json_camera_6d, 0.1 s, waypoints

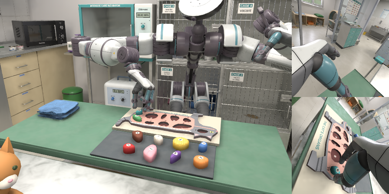R -25 45 1114, -20 97 9, 80 22 -56, 23, tips 22 27 153, 23 85 155, 9 56 81. L 497 -143 896, -49 81 -32, -73 -18 66, 119, tips 21 13 152, 30 -130 154, 6 -130 154. Camera 473, 0 -94 -33
{"right": {"position": [-0.025, 0.045, 1.114], "rotation": [0.569, 0.040, 0.821, 0.796, 0.220, -0.563], "gripper": 0.023, "thumb": [0.022, 0.027, 0.153], "index": [0.023, 0.085, 0.155], "middle": [0.009, 0.056, 0.081]}, "left": {"position": [0.497, -0.143, 0.896], "rotation": [-0.479, -0.556, -0.679, -0.726, -0.184, 0.662], "gripper": 0.119, "thumb": [0.021, 0.013, 0.152], "index": [0.030, -0.130, 0.154], "middle": [0.006, -0.130, 0.154]}}

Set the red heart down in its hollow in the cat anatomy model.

{"right": {"position": [-0.024, 0.038, 1.093], "rotation": [0.566, 0.042, 0.823, 0.799, 0.217, -0.561], "gripper": 0.031, "thumb": [0.022, 0.020, 0.153], "index": [0.022, 0.093, 0.154], "middle": [0.009, 0.054, 0.088]}, "left": {"position": [0.497, -0.143, 0.896], "rotation": [-0.478, -0.556, -0.680, -0.727, -0.184, 0.662], "gripper": 0.119, "thumb": [0.021, 0.013, 0.152], "index": [0.030, -0.130, 0.154], "middle": [0.006, -0.130, 0.154]}}
